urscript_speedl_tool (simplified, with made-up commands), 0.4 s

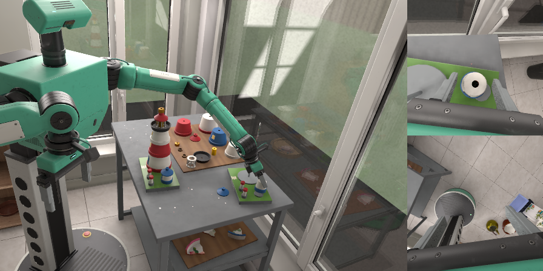R -266 518 583, 0 100 0, -37 0 -93, 110. L 368 871 1152, 51 86 -8, 11 -16 -98, 64. Base. Camera 945, 5 50 87, 99 -11 0

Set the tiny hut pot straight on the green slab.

right: speedl(in_tool([0.001, 0.001, 0.001, 0.00, 0.00, 0.00]), a=5)
right: rq_move(0)
left: speedl(in_tool([-0.003, 0.000, 0.014, 0.00, 0.00, 0.00]), a=5)
left: rq_move(106)
set_base([0.000, 0.000, 0.000])
